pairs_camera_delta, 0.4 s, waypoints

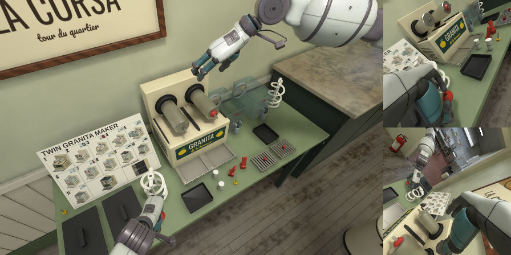R 70 -200 679, -29 33 90, -84 37 -40, 82, tips 21 7 153, 30 109 154, 6 109 154. L -128 354 761, 2 63 78, 0 78 -63, 15, tips 24 -33 134, 26 -81 135, 8 -56 78. Base. Camera 869, -2 -66 -75

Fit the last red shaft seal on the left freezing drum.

R: position x=+0 y=+0 z=+0 grip=+1 thumb thumb_x=+0 thumb_y=+0 thumb_z=+0 index index_x=+0 index_y=+0 index_z=+0 middle middle_x=+0 middle_y=+0 middle_z=+0 | L: position x=+0 y=-46 z=-49 rotation rx=+0.3 ry=-0.2 rz=+0.9 grip=-15 thumb thumb_x=+0 thumb_y=-5 thumb_z=-2 index index_x=+1 index_y=+5 index_z=-2 middle middle_x=+0 middle_y=+0 middle_z=+0 | base forward=+0 left=+0 turn_left=+0.0
